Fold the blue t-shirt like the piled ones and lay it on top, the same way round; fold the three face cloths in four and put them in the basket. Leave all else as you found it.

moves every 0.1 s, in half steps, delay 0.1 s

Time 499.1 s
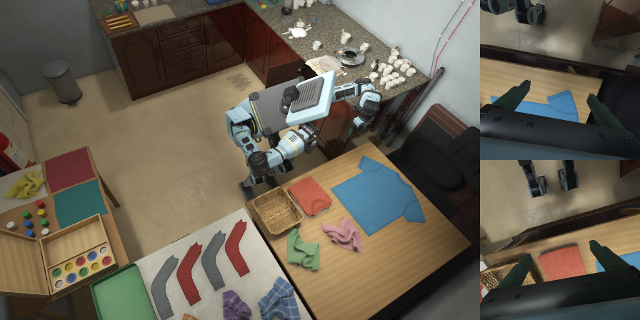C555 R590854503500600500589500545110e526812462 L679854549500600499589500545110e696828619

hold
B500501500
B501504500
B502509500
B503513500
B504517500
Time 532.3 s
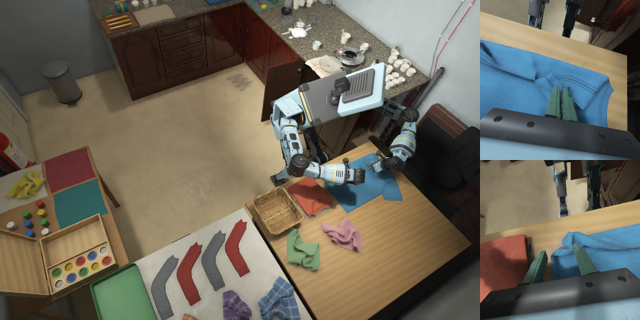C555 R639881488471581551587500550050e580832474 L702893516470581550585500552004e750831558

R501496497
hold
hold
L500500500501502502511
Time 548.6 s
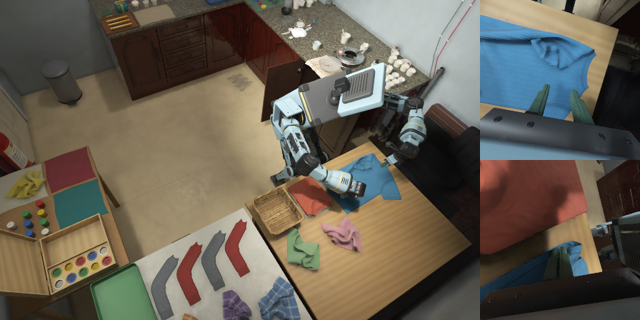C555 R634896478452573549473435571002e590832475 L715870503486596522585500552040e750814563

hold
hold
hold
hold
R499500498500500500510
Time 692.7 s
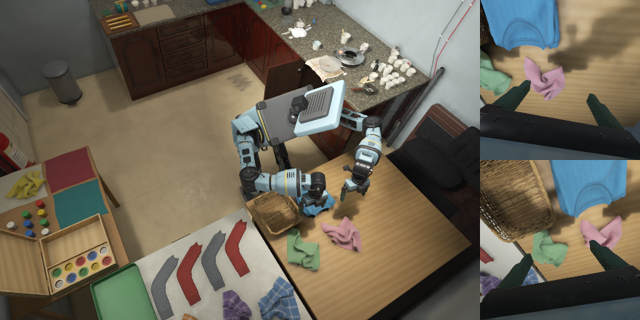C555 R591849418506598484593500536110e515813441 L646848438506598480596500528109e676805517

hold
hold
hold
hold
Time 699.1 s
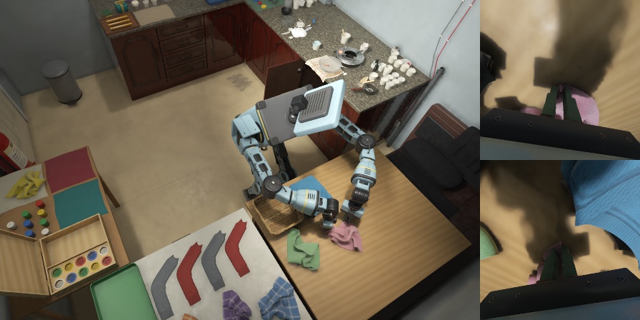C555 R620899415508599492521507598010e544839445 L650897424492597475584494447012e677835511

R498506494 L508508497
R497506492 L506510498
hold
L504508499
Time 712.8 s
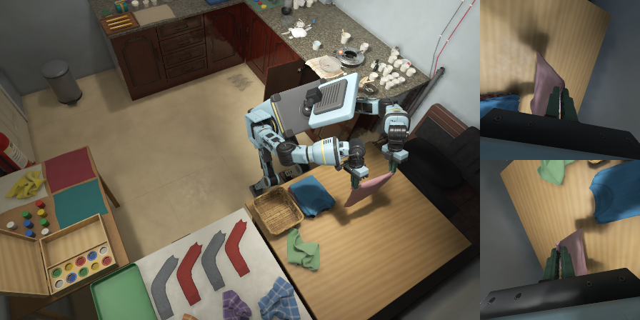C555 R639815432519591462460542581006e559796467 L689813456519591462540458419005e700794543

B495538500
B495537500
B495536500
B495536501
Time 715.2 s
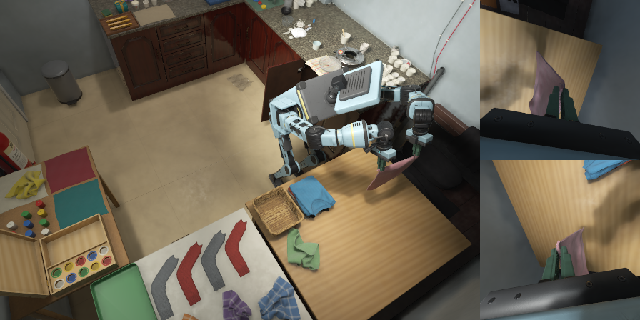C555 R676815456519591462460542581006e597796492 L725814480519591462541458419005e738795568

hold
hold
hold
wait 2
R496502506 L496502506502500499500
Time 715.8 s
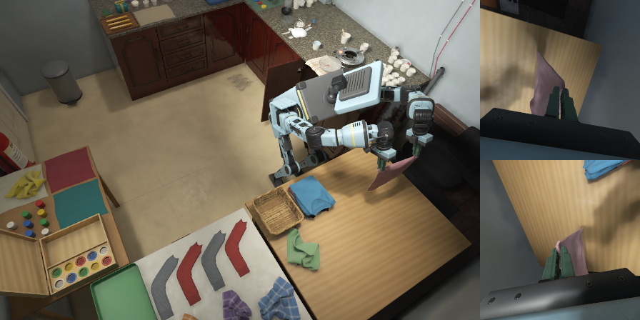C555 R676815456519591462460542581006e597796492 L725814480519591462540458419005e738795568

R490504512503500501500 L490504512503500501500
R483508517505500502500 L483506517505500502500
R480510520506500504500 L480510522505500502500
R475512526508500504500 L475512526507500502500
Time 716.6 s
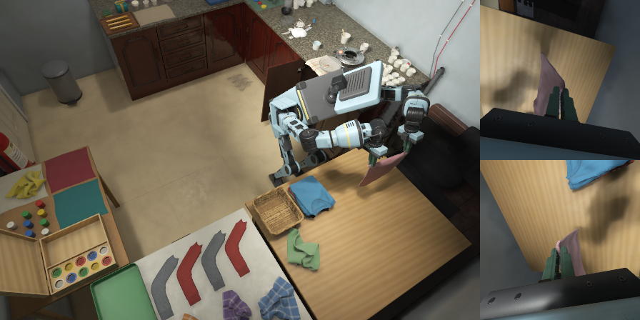C555 R667819466515594470458534584006e589798489 L716818490515594470542467416005e740795570

R457520546515500507500 L456522548513500506500e506496511
R455520551515500507500 L455520551514500508500e504498505
R456522550514500508500 L454522549515500507500e503502501
R456524548514500508500 L454524549515500507500e505506502
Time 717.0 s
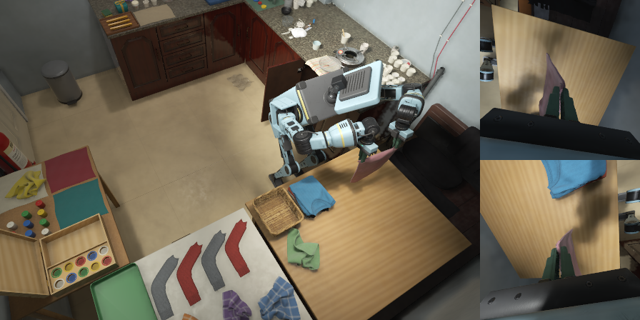C555 R658824476510597479457523587006e582799487 L706822500511597479543476413005e741795572

R455522551513500506500 L455522551514500508500e505504502
R452522554513500506500 L452520554513500506500e505500507
R448520557511500507500 L448520557513500506500e502498506
R448520557511500507500 L447520558511500507500e501498504
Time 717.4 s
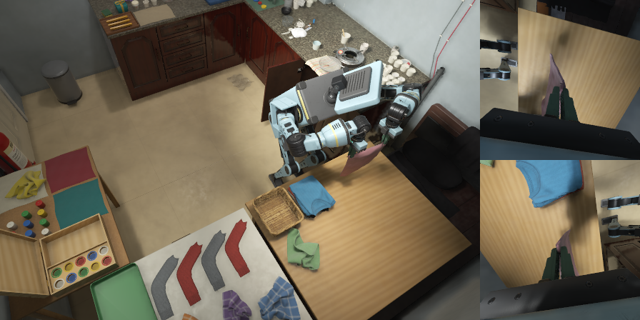C555 R647829487506599488456513589006e574802485 L696827511506599488544486411005e742795573

R450520555510500505500 L450520555511500507500
R456522548510500505500 L458522547510502505500
R465524538511500507500 L465524538512500504500
R479524525511500507500 L477524525513500506500
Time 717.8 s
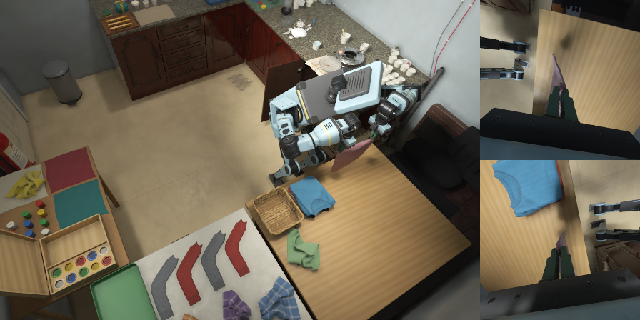C555 R637834498502600495456505590006e566805484 L686832522503600495544495410005e743795573

R490526512513500506500 L490526512511500507500
R499530503513500506500e495506498 L499530503511500507500
R502534495513500506500e494496502 L501534496511500507500
R505532490510500505500 L503534490510500505500
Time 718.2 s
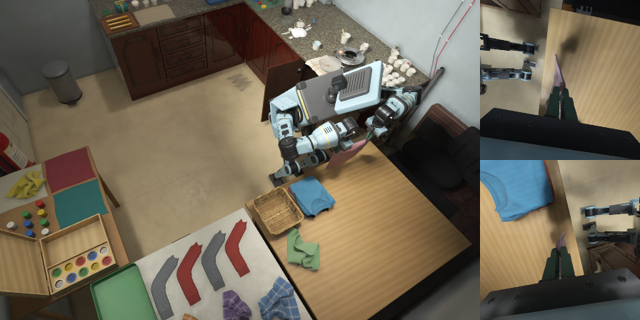C555 R635840500498600504456495590005e565807483 L684838524498600504544504410005e743799571

R505530485508500504500 L505532485510500503500
R509528473507500502500 L509528473508500504500e497514486
R512528464507500502500 L514528463506500504500
R514528457505500502500 L517528458505500502500
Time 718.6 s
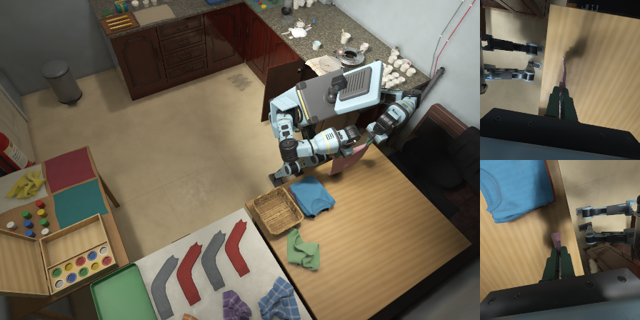C555 R637846496495599510456489589005e565810482 L685845520495599510544511411005e743803568

R515528454503500503500 L516530456504500501500
R517528453 L515530454
R518530455 L518532455
R518534455e514510497 L518532455
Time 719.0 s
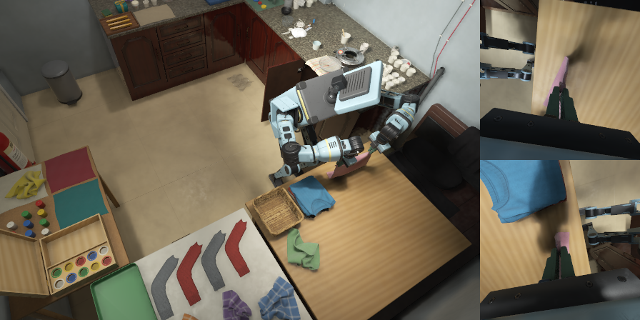C555 R640853486494599513456486589005e568814480 L689851510494599513544514411005e741808563

R520534455 L518534455
R518534455 L518536457e486514480
R517536460 L519536459
R517536464497500497500 L517536464495500498500
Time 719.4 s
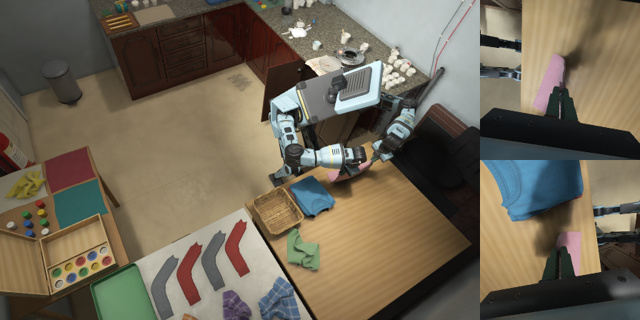C555 R644860476493599512456486589005e572818479 L693859501494599513544514411005e739812558

R514534469492500495500 L515536471492500495500
R511532477489500493500 L511532477490500495500
R510528479487500494500 L510528479490500495500
R508526482490500495500 L509526484490500495500
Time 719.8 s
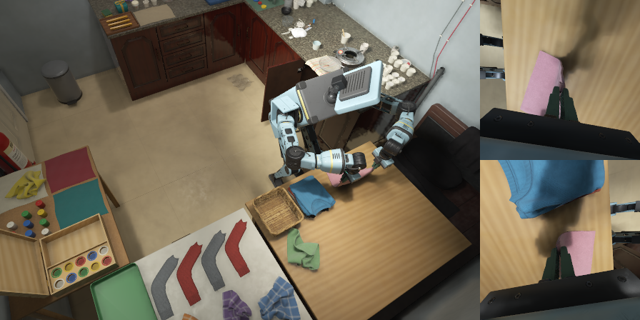C555 R647867470497600507456493589005e573821479 L696866494497600507544508411005e738815556

R508524486492500496500 L508522486490500497500
R505518490493500498500 L505518490492500496500
R504512492495500498500 L504514492
R503508497
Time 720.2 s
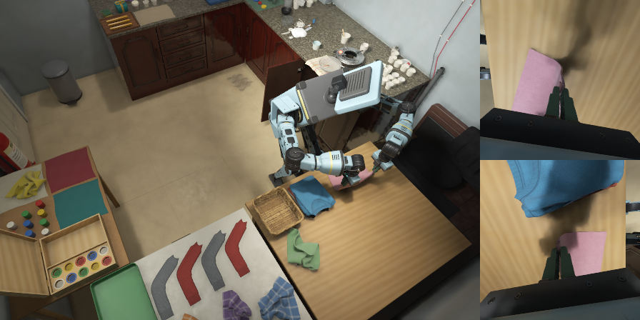C555 R648872468499600501456499590005e573824478 L697871492499600501544501410005e739817557

L501502497497500499500
R500500500
hold
hold
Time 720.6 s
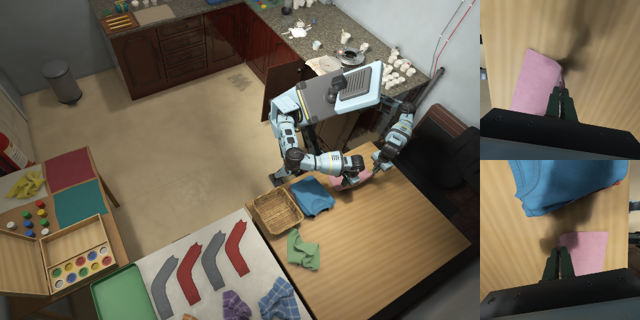C555 R649873467500600500455500590005e573824478 L697871491500600500544500410005e739818556

hold
R501502497498502501500 L502508495500502500500
R505506496 L507518491
R507510495500504500500 L512530485500504500500e495508493
R509512497500506500500 L513536483500506500500
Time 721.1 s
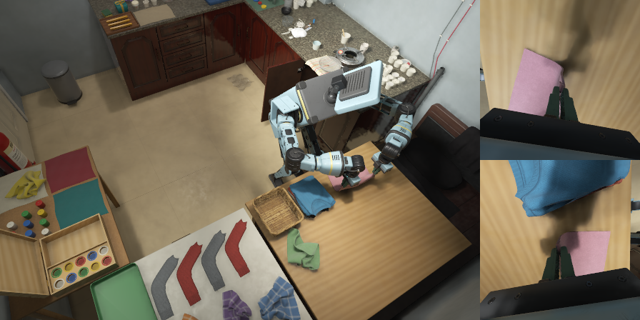C555 R649874467500600500456500590005e574824478 L698874490500600500544500410005e739819556

R510512498500508500500 L513538484499506498500
R510512503500508500500 L515536488499508498500
R509508507500506500500 L513524495500508500500
R507504514500506500500 L508512505503506501500
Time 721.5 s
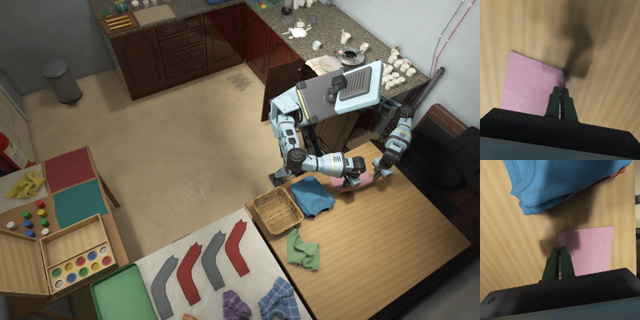C555 R651876467500600500462500592005e576826478 L701881487500600500539500408005e738822555

R501500527500506500500 L504504516504506501500
R495500538500506500500e487494500 L500502523505506502500
R491500546500506500500e487490500 L498502529505506502500
R491500550500506500500 L498502530505506502500
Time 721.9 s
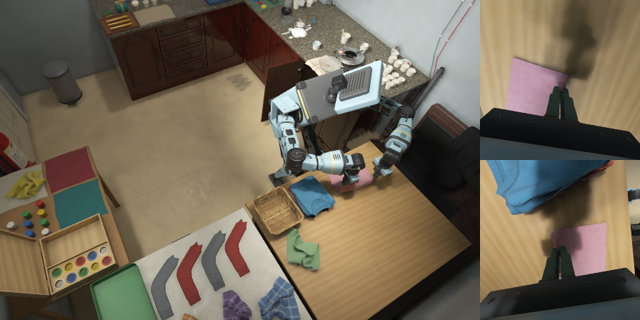C555 R651877473500600500466500594005e575825478 L702883490499600503535503406005e740824556

R489500546500506500500 L498502529507506502500
R492500541500504500500 L498502524507506502500
R492508537500504500500 L497506522507504502500
R493516534500504500500 L499510522504504501500
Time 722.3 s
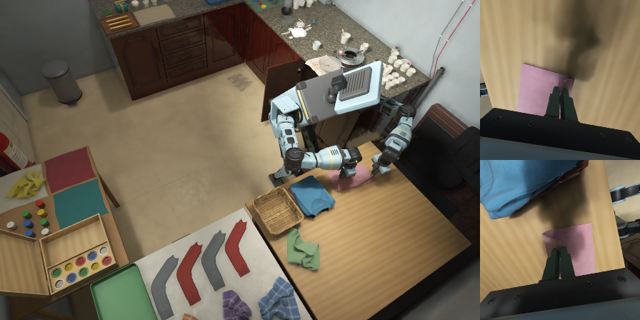C555 R649877483500600499469501595005e573824478 L701883496497600507531508405004e743824558

R493522532501504502500 L499514520504504501500
R493526532501504502500 L499516520507506502500
R494530530500504500500 L500518517507506502500e503504503
R494530525500504500500 L499518515505504502500e503502503
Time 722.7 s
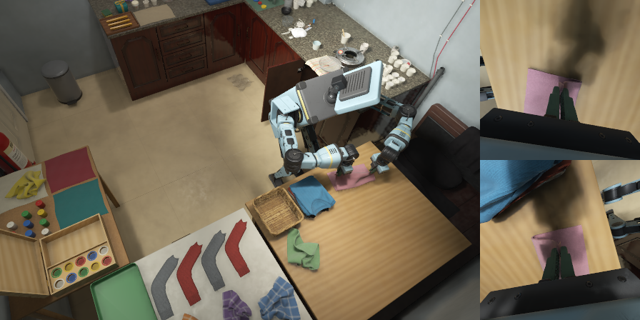C555 R648882490500600499472500596005e572827478 L701886500497599512527512405004e744826559

R496530523500504500500 L497518516504502501500
R495530521 L497518516504502501500
R495532517 L498516513504502501500
R495532515500502500500e497510499 L498516511
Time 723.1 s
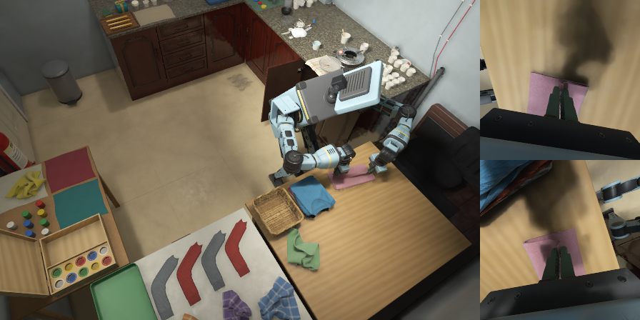C555 R647888495500600499474501597005e572830478 L700890504496599515526515405004e745827560

R496528512 L497516510503502501500
R499522509 L498514507
R500518506 L499510504502502499500
R499514503 L499508503502502499500
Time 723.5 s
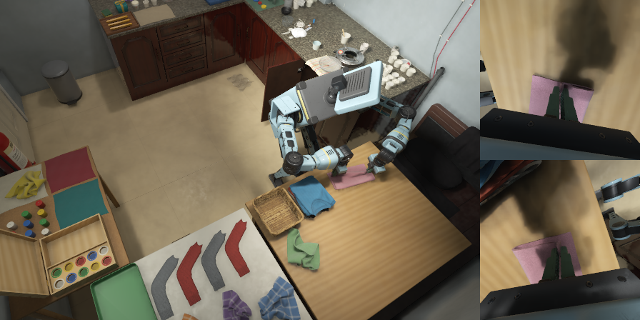C555 R646894498500600499475501597005e572832477 L700893506496599516525517405004e745829560

hold
R498502501
hold
hold
hold
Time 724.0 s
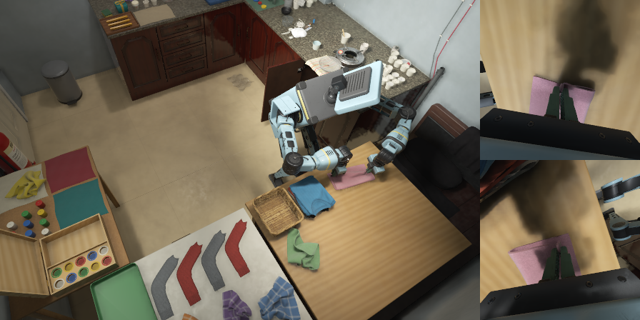C555 R646895498500600499475501597005e572833477 L700894506496599517524517405004e745830560

R497500499 L501498502
R496500499503500501500
R494498500
R493498498 L503498501
R495500498500498500500
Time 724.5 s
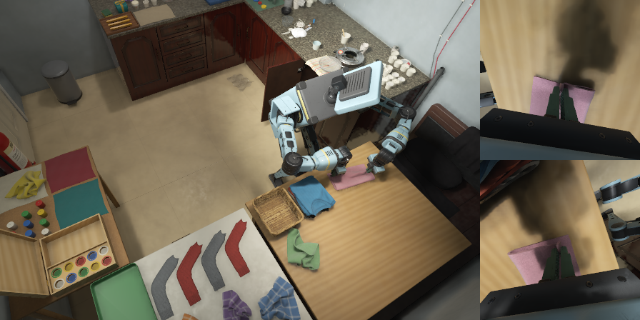C555 R645895498500600500475499597005e572833477 L700893506496599517524517405004e745829560

hold
L502500499502500499500
hold
hold
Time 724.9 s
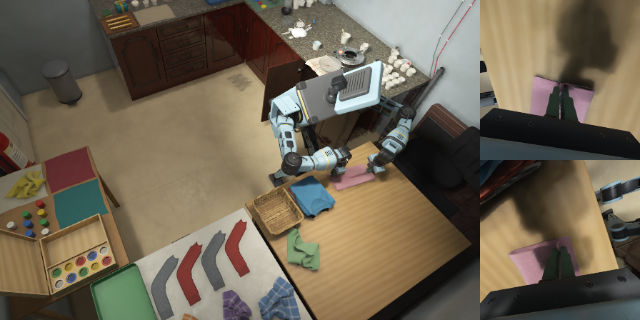C555 R645895498500600501474500597005e571833477 L700893506495598517524518405004e745829560

R496500506500500500513 L499498509500500500517
R494500513500500500526 L497498516500500500534
R495498515 L496496518
R497500514501500502520 L496496518500500500525
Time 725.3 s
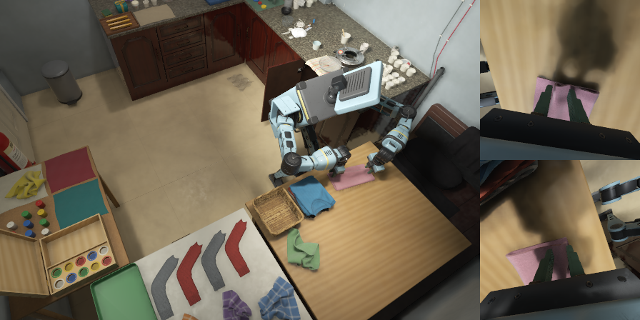C555 R644895499500600501474500597031e570834477 L699893508495598517524518405037e746829561

R497500516 L496496518
R497500516 L495496517
L498498511
L499500504
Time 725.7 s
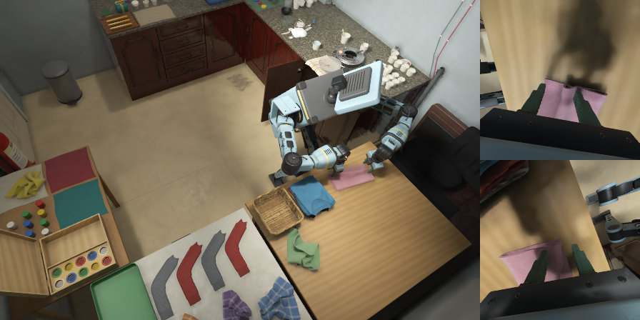C555 R643895503500600501474499597045e571834477 L699892512495598517524517405055e748829563

hold
hold
hold
L500500489499500498496
L500500477497498499493
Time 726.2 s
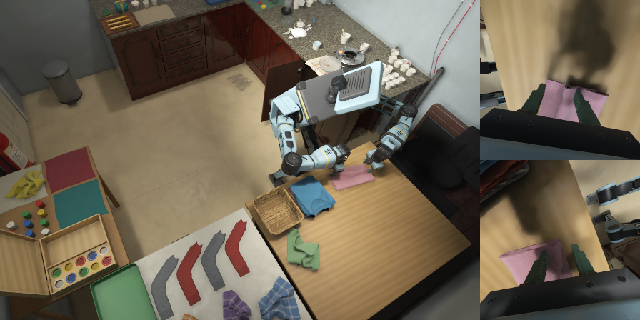C555 R643895503500600501474499597045e571834477 L699892512495598517525518405053e748829564

L501498468496498499500e486496484
L501498463496496499497e486494486
L502500470495496498500e486494486
L503502480495496498496
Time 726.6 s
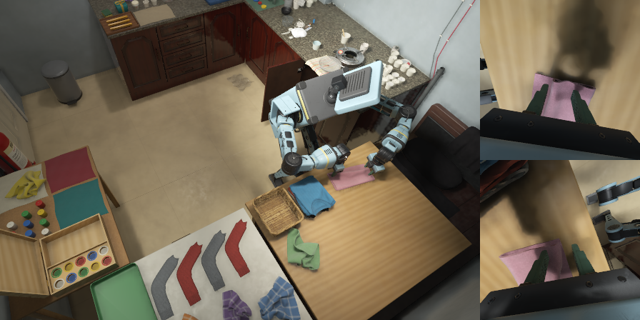C555 R643895502500600501474499597045e571834477 L699892505496599514527515405045e745828561

L502504489
L501510496497498499497
L500514500
L500512500500500500500
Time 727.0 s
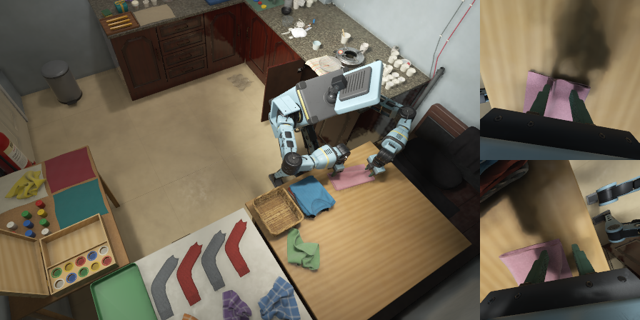C555 R643895502500600501474499597045e571833477 L699893503497599512529512405038e744828560

L500508500
hold
hold
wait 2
L500502500
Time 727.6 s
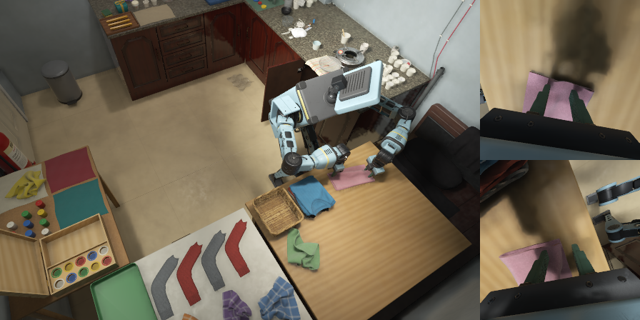C555 R643895502500600501474499597045e571833477 L699895503497599512528512405038e744829559

hold
L501504502
L501504502
L500504500
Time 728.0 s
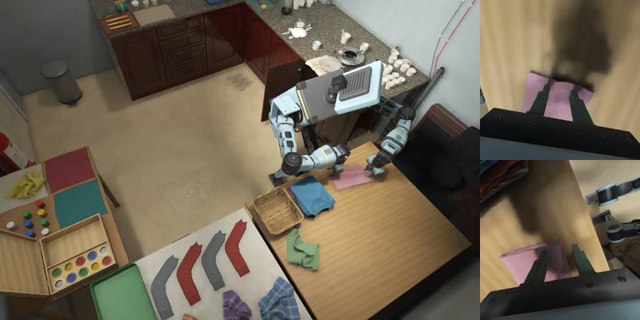C555 R643895502500600501474499597045e571833477 L699895503497599512528512405038e745830559

L500504500
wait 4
L500504500
L500504500500500500492
L501504497
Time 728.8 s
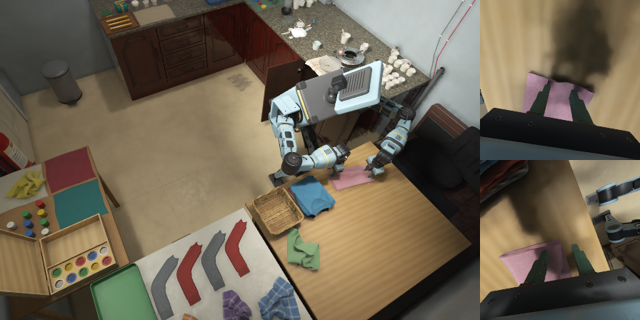C555 R643895503500600501474499597045e571833477 L699896503497599512529512405038e745830559

L502502495500500500490
L502504493
L502504493500500500492
L502504493
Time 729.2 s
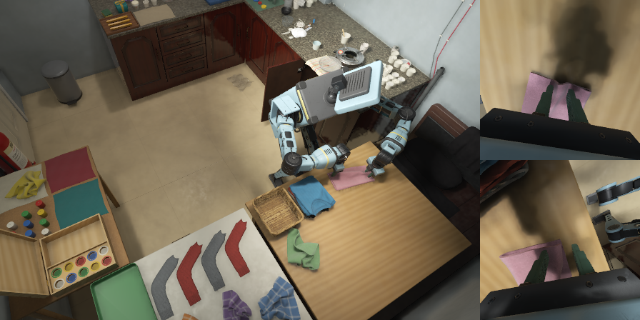C555 R643895503500600501474499597045e571833477 L699896502497599511529512405020e744830559

L502504495500500500495
L502504495
L502504493500500500495
L502504493
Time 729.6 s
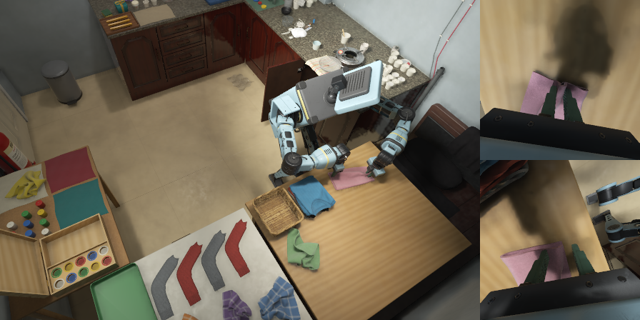C555 R643895503500600501474499597045e571833477 L700896501497599511529512405012e744830559

L502504493502500499494
L502504493500500500494
hold
L501504497
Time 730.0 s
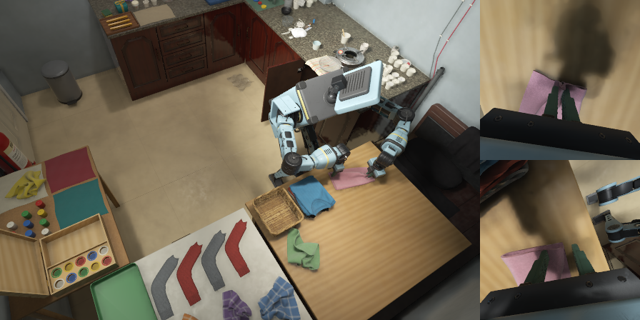C555 R643895503500600501474499597045e571833477 L700896500497599512529512405009e743831558

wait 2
L502504499500500500506
L501504502
L499504504500502500506
L498504507
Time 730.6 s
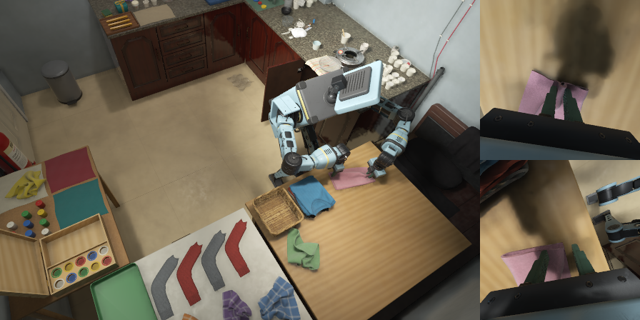C555 R643895503500600501474499597045e571833477 L700896499496599512529512405015e743831558

L498504507502500499505
L496502508
L496502508500500500507
L498504507
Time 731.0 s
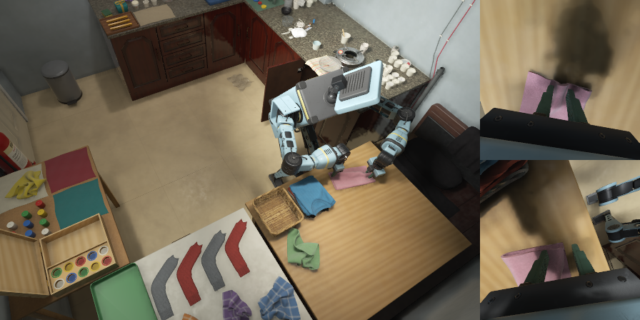C555 R643895503500600501474499597045e571833477 L700896501497599512528512405025e744831558

L498504507500500500505
L498502507
L498502507502500499506
L497504510
